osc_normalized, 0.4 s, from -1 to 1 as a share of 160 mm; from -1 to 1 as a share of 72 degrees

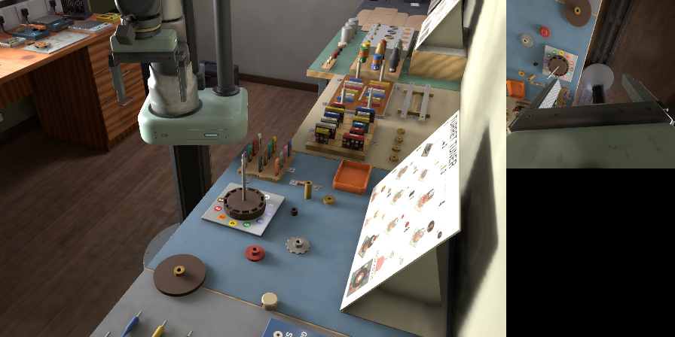R 463 45 349, 0 0 -100, 0 -100 0, 110. Base. Camera 1235 247 703, -82 -1 -57, 0 100 -1

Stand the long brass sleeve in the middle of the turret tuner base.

[0.000, 0.000, 0.000, 0.000, 0.000, 0.000, -1.00, 0.338, -0.139, 0.183]
